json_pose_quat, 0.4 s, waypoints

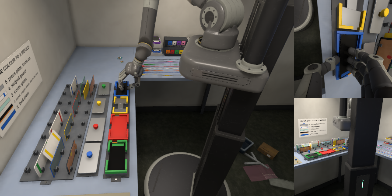R 512 -155 42, 36 15 -92, 85 36 40, 21, tips 0 -21 175, 30 23 178, 0 23 178, -30 23 178. Base. Camera 82 784 712, 24 -77 -59, -95 -32 4
{"arm": {"position": [0.512, -0.155, 0.042], "rotation": [0.111, 0.542, 0.816, 0.168], "gripper": 0.021, "thumb": [0.000, -0.021, 0.175], "index": [0.030, 0.023, 0.178], "middle": [0.000, 0.023, 0.178], "ring": [-0.030, 0.023, 0.178]}, "base": [0.000, 0.000, 0.000]}

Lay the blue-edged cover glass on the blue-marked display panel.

{"arm": {"position": [0.512, -0.140, 0.072], "rotation": [0.098, 0.546, 0.819, 0.148], "gripper": 0.026, "thumb": [0.000, -0.026, 0.176], "ring": [-0.030, 0.022, 0.178]}}
